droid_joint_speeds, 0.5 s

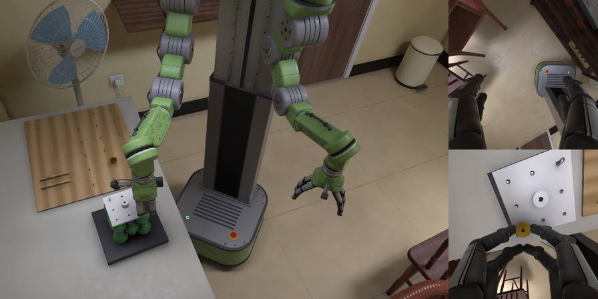R joints -14 19 36 52 129 136 -69, 579 -70 979, 0 0 -100, -84 -54 0, 19, tips 18 -18 146, 18 18 147, -18 7 143, -18 -7 143. L joints 40 -35 72 75 59 -147 109, 334 411 987, 0 0 -100, 0 -100 0, 126, tips 18 74 147, 18 -74 147, -18 -74 147, -18 74 147. Torso joints 821. Base. Camera 1144 318 1993, -65 -19 -74, -37 93 8

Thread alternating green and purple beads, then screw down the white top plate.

[0.02, 0.29, -0.42, 0.13, -0.01, 0.01, 2.12, 0.96, 0.000, 0.000, 0.000, 0.000, 0.000, 0.000, 0.000, 0.000, 0.000, 0.000, 0.000, 0.000, 0.00, 0.00, 0.00, 0.00, 0.00, 0.00, 0.00, 0.00, 0.000, 0.000, 0.000, 0.000, 0.000, 0.000, 0.000, 0.000, 0.000, 0.000, 0.000, 0.000, 0.000, 0.000, 0.000, 0.000]
